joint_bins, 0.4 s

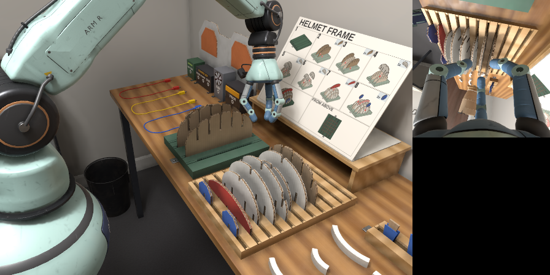R joints -11 40 79 -20 68 43, 535 30 160, -14 -33 -93, 92 -38 -1, 38, tips 0 -28 146, 23 13 147, -23 13 146. Torso joints 291. Base. Camera 34 -594 587, 39 75 -53, 88 -47 -1

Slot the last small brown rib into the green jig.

137 132 142 84 101 92 67 128 128 128 128 128 128 128 128 128 128 128 128 128
